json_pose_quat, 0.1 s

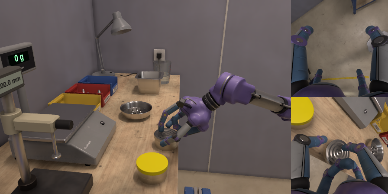R 680 -482 50, 68 -23 -69, -32 -95 0, 111, tips 0 -63 179, 23 0 179, 0 68 179, 26 0 113. L 461 412 299, 31 11 -94, 17 -98 -6, 195, tips 0 110 179, 110 0 179, 0 -110 179, -110 0 179. Camera 830 228 474, -9 -93 -37, -99 10 -1
{"right": {"position": [0.680, -0.482, 0.050], "rotation": [0.064, 0.908, -0.151, 0.386], "gripper": 0.111, "thumb": [0.000, -0.063, 0.179], "index": [0.023, 0.000, 0.179], "middle": [0.000, 0.068, 0.179], "ring": [0.026, 0.000, 0.113]}, "left": {"position": [0.461, 0.412, 0.299], "rotation": [0.045, -0.982, -0.080, -0.163], "gripper": 0.195, "thumb": [0.000, 0.110, 0.179], "index": [0.110, 0.000, 0.179], "middle": [0.000, -0.110, 0.179], "ring": [-0.110, 0.000, 0.179]}}

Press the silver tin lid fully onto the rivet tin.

{"right": {"position": [0.677, -0.481, 0.050], "rotation": [0.061, 0.916, -0.152, 0.366], "thumb": [0.000, -0.062, 0.179], "index": [0.022, 0.000, 0.179]}}
